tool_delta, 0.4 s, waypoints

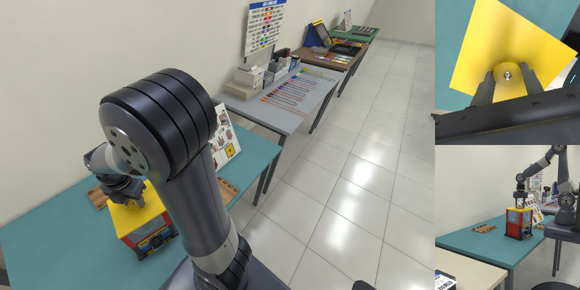R -282 556 291, 0 100 0, 99 0 -14, 44. Base. Camera 1560, 0 70 72, 100 0 0

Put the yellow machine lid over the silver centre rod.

R500500500501500500491 B500500500
